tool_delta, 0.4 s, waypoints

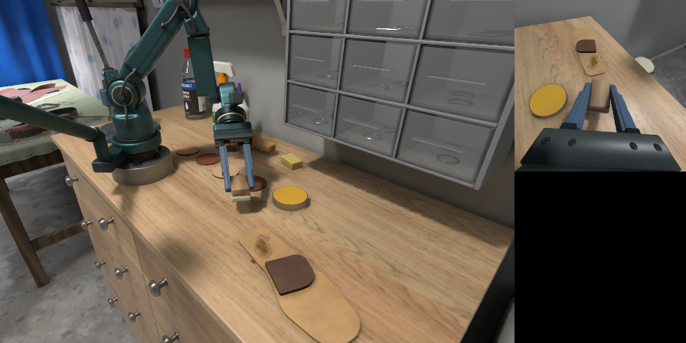R -37 321 533, 14 58 -80, -98 0 -17, 35. Camera 381, 0 48 88, 100 1 0

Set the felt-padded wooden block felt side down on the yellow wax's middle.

R510429496531501479465
